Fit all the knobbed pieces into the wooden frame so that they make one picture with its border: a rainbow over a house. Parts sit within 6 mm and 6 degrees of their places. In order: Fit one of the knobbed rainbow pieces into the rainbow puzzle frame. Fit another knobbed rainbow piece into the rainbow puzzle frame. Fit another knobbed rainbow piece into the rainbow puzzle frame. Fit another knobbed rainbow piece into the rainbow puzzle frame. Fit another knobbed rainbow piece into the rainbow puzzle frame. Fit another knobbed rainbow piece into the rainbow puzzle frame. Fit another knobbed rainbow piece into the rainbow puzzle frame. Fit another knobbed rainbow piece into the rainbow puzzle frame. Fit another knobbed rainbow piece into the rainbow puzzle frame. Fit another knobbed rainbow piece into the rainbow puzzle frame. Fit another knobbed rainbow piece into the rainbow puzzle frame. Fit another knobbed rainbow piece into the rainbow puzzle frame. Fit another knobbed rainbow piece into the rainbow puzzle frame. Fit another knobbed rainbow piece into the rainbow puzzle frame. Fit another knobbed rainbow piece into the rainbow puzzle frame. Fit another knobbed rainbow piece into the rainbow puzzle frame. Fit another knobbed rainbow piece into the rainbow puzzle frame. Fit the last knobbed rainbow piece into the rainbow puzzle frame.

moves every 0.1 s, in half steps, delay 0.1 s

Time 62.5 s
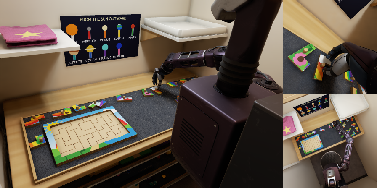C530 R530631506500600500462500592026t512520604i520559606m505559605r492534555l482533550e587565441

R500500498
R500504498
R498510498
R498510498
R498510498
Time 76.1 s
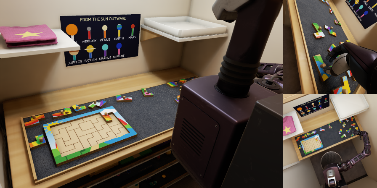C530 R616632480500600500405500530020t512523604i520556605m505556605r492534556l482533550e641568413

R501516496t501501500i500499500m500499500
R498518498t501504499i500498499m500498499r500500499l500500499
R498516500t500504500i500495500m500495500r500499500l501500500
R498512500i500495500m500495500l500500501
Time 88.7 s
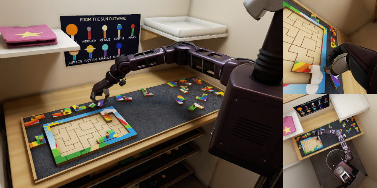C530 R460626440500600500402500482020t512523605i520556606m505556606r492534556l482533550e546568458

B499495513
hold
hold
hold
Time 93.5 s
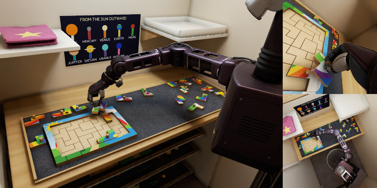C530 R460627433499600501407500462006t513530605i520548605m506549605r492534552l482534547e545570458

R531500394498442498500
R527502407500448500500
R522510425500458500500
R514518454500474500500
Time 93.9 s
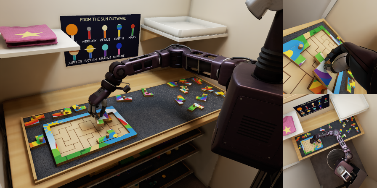C530 R465628416499600500425500434006t513530605i520548605m506549605r492534552l482534547e542573456

R508526477498488498500
R503520492
hold
hold
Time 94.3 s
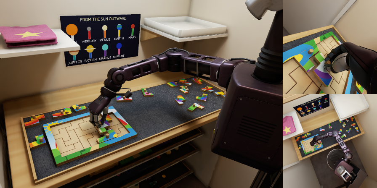C530 R467632412501600500431500428006t513530605i520548605m506549605r492534552l482534547e541576455

hold
R502500498500498498500
R506500501501496494500
R506502499501496492500
R504506499
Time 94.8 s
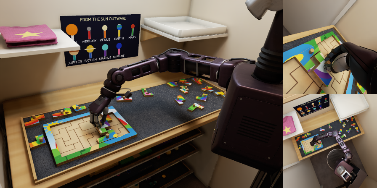C530 R467632412503600500432502427006t513530605i520548605m506549605r492534552l482534547e540576454

R502510498
R502512498
R503510496
R503508494500502500500
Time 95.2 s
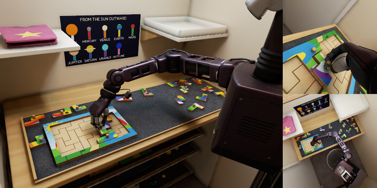C530 R468634412504600500432503426006t513530605i520548605m506549605r492534552l482534547e540577454

R503508494
R503508496
hold
hold
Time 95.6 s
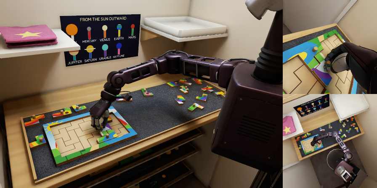C530 R468636412504600500432503427006t513530605i521548605m506548605r492534552l482534547e540578454

R500500498m500499500r500500499
Rt500502500i500499500
Rt500499500i500501500m500501500r500500501
Rt500497500i500503500m500503500r500500501
Rt500496500i500505500m500505500
Rt500496500i500504500
hold
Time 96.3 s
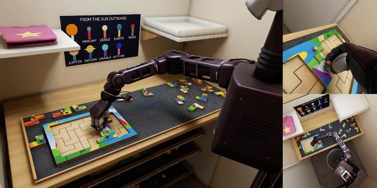C530 R468636412504600500432503427012t513527605i520551605m506551605r492534553l482534547e540578454

Ri500502500m500502500
Ri500502500m500502500
R500486498
R502472498t500497499i500504500m500503500
R513466506i500503500r500500501l500500501e512474514
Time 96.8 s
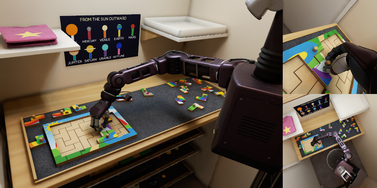C530 R468635412504600500432503427016t513525605i520554605m506554605r492534553l482534547e541576455

R527472517500502500500t500498500i500502500r500500502
R550482539500504500500
R573492558500508502500i500499500r500500502l500499502
R589498571502510502500
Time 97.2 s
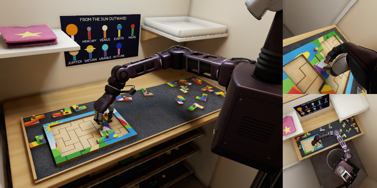C530 R475630418504600500430503428021t513522605i520556605m506556605r492534554l482534548e551573462

R596500574502510500500
R598500577500510500500e612490542
R596500576500510500500e612490532
R598498577500510500500e618494523
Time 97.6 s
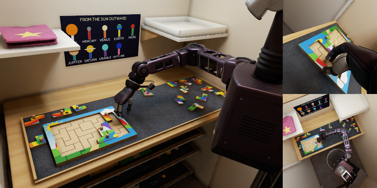C530 R495630433503600500425502434021t513522605i520555605m506556605r492534555l482533549e574571471

R598500575500508500500e613492514
R598500577500508500500
R596500576500510500500
R596498578502510500500
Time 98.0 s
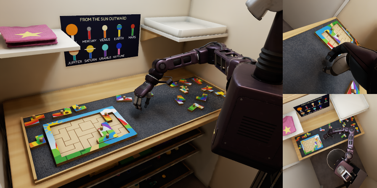C530 R515630449502600500421501439021t513522605i520555605m506556605r492534555l482533549e597570472

R596500576502510500500
R596500576500510500500
R596500576500510500500
R596500578500510500500
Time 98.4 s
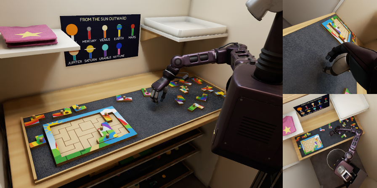C530 R535630465501600500417500445021t513522605i520555605m506556605r492534555l482533549e617568468

R594500578500510500500
R583502568500508500500
R568502553502506500500
R545506534502504500500
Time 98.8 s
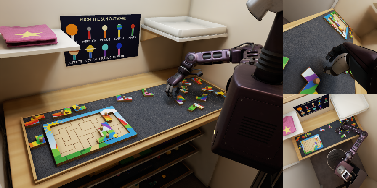C530 R553630480500600500413500450021t513522605i520555605m506556605r492534555l482533549e627566463

R521510518
R505508505
R498504500
hold
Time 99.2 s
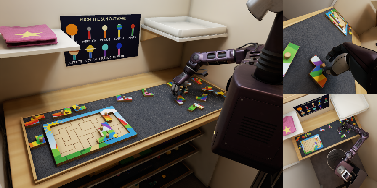C530 R558632483499600500413500451021t513522605i520555605m506556605r492534555l482533549e628566462

R498500498
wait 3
R496500499
hold
hold
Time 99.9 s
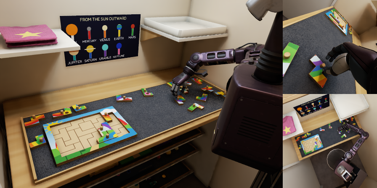C530 R557632483500600500413500451021t513522605i520555605m506556605r492534555l482533549e628566463

R498498498500502500500
hold
hold
R504502499
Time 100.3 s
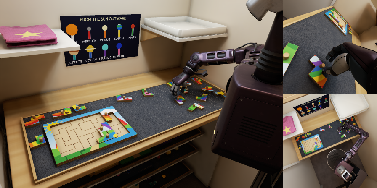C530 R557632483500600500412500452021t513522605i520555605m506556605r492534555l482533549e628566463

R508506499
R506514499
R502522498t500502499
R498524498t500505499i499498500m500499500r500500499
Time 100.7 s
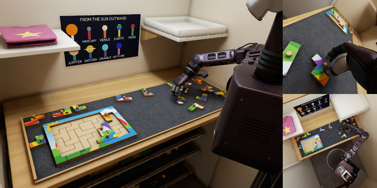C530 R558635483500600500412500452020t513523605i520555605m506556605r492534555l482533549e628566463

R498518498t500506500i499496500m500496500r499500500
R500512498t500504500i500495500
Rt500503500i500495500m500496500
Rt500504500i500495500m500496500
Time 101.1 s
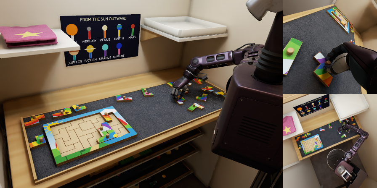C530 R559637483500600500412500452011t513528604i520551605m506552605r491534555l482533550e627567463

Ri500495500m500496500
Rt500504500i500498500m500496500
Ri500500499m500495500
R498502500t500504499i499497499m500499500
Rr500500498l501500499
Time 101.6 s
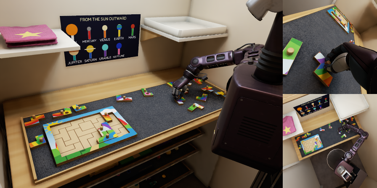C530 R558637483500600500412500452006t513530605i520548605m506549606r491534555l482533550e627567463

Rl501501498
Rm499499499r500500498
Rr500500498
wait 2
R498482498
R496462497
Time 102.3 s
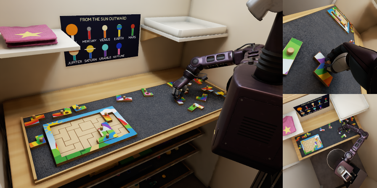C530 R558637483500600500412500452006t512530605i520548606m505549605r491534552l482534547e628566463

R489448492
R475448483500498500500
R447466466500496500500
R420486449498494500500
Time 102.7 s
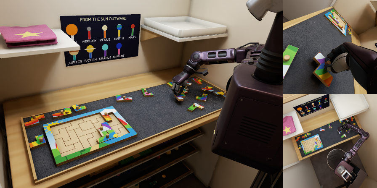C530 R555628481499600500413500451006t512530605i520548606m505549605r491534552l482534547e628566463

R401498438498492498500
R392500432500492500500
R389500429500492500500e417512532
R391500430500492500500e408508528
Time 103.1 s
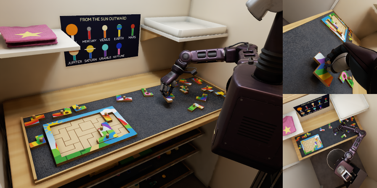C530 R535627469500600500415500447006t512530605i520548606m505549605r491534552l482534547e613568469

R391498430500492500500e400506523
R391498430502492502500
R391498430500492502500
R391498430500492502500
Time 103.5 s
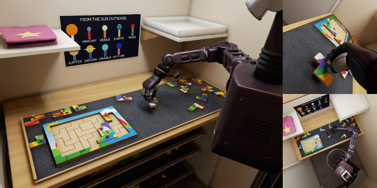C530 R513627456500600500418500442006t512530605i520548606m505549605r491534552l482534547e592570473

R391500430500492500500
R393498430500492500500e383504481
R393498428500492502500e387500474
R393498428502492502500
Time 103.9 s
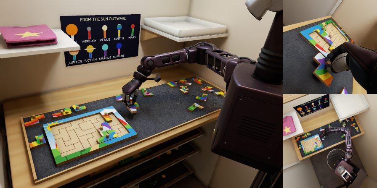C530 R490627442501600499422500437006t512530605i520548606m505549605r491534552l482534547e567571469

R393500430502492502500
R394498432500492502500
R407504439500494502500
R427508452502496500500
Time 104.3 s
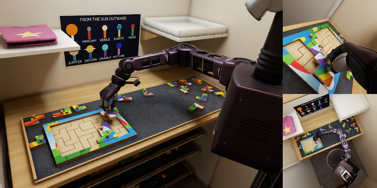C530 R466628427501600499426500433006t512530605i520548606m505549605r491534552l482534547e546574459

R456516472
R482524487500498502500
R497520495
hold
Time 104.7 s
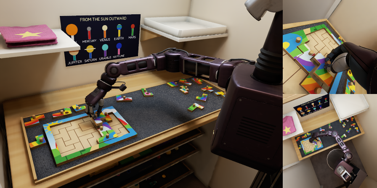C530 R461631423500600499427500431006t512530605i520548606m505549605r491534552l482534547e540577454

hold
hold
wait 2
R502498498
R504498499
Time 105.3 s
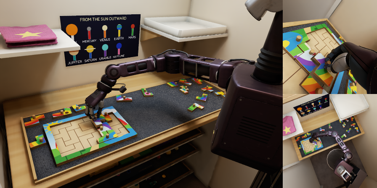C530 R460632423500600499427500431006t512530605i520548606m505549605r491534552l482534547e540577454

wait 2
R500498498
hold
R498500498501502496500
R498502498499502492500e486496489
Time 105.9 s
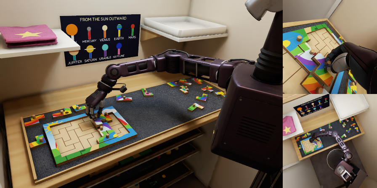C530 R461632423500600499427500432006t512530605i520548606m505549605r491534552l482534547e540577454

R498506498497502491500
R498508498499502494500
R500512498
R502512498
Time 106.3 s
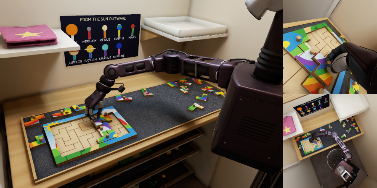C530 R460633423505600498426503433006t512530605i520548606m505549605r491534552l482534547e538577452

R505510497
R507508495
R505508497
R502508498
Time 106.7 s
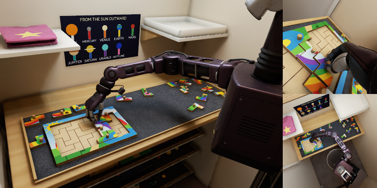C530 R461635423505600498426503433006t512530605i520548606m505549605r491534552l482534547e538578452

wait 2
Rt500503499l500500499
Rt500501500i500499500
Rt500499500i500501500m500501500l500500501
Rt500497500i500503500m500503500l500500501
Rt500496500i500505500m500505500
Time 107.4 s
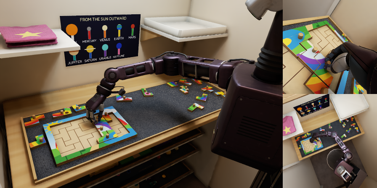C530 R461636423505600498426503433007t512529605i520548606m505549605r491534552l482534547e538579452

hold
hold
Ri500502500
Ri500502500
R500488498
